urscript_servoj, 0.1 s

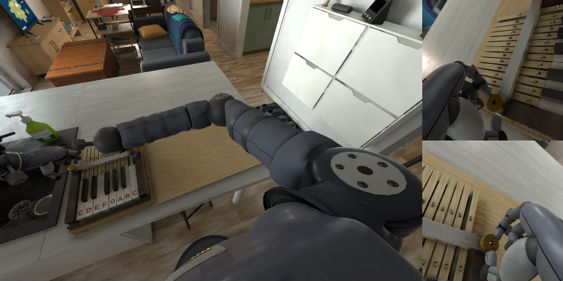R joints 72 10 -88 88 37 -97 103, 564 5 984, 0 0 -100, 90 -44 0, 7, tips 17 31 106, 18 62 107, 7 45 63, -10 43 56, -22 42 51. L joints 48 40 -40 79 76 -69 -34, 616 231 986, 1 -1 -100, -58 81 -1, 18, tips 17 -24 106, 17 -70 108, 7 -43 74, -10 -40 65, -22 -40 58. Torso joints 792. Base. Camera 111 -43 1497, 51 -34 -79, -55 -83 0
servoj([1.2652, 0.1710, -1.5424, 1.5398, 0.6434, -1.6944, 1.7925]) # right
rq_move(235) # right
set_thumb([0.017, 0.031, 0.106]) # right
set_index([0.018, 0.062, 0.107]) # right
set_middle([0.007, 0.045, 0.063]) # right
set_ring([-0.010, 0.043, 0.056]) # right
set_little([-0.022, 0.042, 0.051]) # right
servoj([0.8450, 0.6937, -0.7022, 1.3801, 1.3233, -1.2101, -0.6013]) # left
rq_move(208) # left
set_thumb([0.017, -0.024, 0.106]) # left
set_index([0.017, -0.070, 0.108]) # left
set_middle([0.007, -0.043, 0.074]) # left
set_ring([-0.010, -0.040, 0.065]) # left
set_little([-0.022, -0.040, 0.058]) # left
set_torso([0.792])
set_base([0.000, 0.000, 0.0000])

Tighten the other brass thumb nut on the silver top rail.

servoj([1.2652, 0.1676, -1.5408, 1.5340, 0.6453, -1.6952, 1.7909]) # right
rq_move(255) # right
set_thumb([0.022, 0.040, 0.102]) # right
set_index([0.019, 0.056, 0.105]) # right
set_middle([0.007, 0.044, 0.063]) # right
set_ring([-0.010, 0.044, 0.055]) # right
servoj([0.8460, 0.6927, -0.7019, 1.3753, 1.3247, -1.2103, -0.6047]) # left
set_thumb([0.016, -0.024, 0.106]) # left
set_index([0.016, -0.069, 0.108]) # left
set_little([-0.021, -0.039, 0.059]) # left
set_base([0.000, 0.000, -0.0002])
